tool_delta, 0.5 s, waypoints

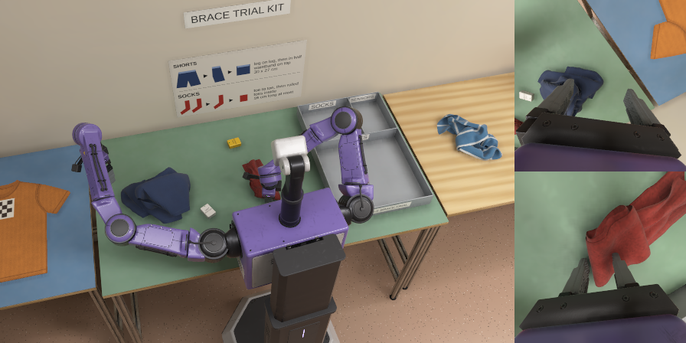R 65 1751 1203, 2 97 23, 8 -23 97, 44. L -541 1548 1150, 0 100 0, -80 0 60, 92. Base. Camera 1770, 1 80 60, 100 -1 0

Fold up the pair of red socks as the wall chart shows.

R500506503492500500488 L500500500 B499500500
